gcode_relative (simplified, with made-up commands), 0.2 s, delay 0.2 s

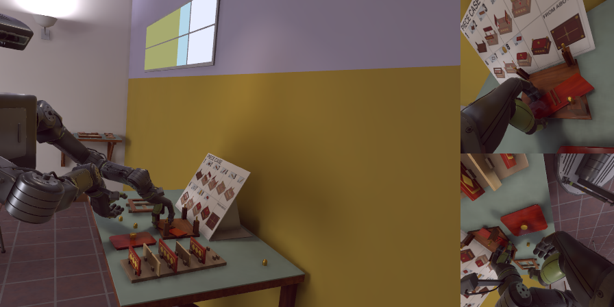R 349 231 144, 33 94 -13, -28 -3 -96, 30, tips 15 24 124, 21 69 125, 4 69 125, -12 70 122, -28 72 109. L 457 388 26, 3 4 -100, -58 -81 -5, 44, tips 15 -16 124, 24 -76 125, 6 -76 125, -10 -40 61, -21 -40 56. Base. Camera 771 -912 535, -6 99 -15, 99 7 10

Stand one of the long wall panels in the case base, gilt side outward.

T1 G91 G1 X0.0 Y0.0 Z0.0 A0.0 B0.0 C0.0 S30.5
T2 G91 G1 X-2.9 Y-0.5 Z0.0 A0.0 B0.0 C1.9 S29.5
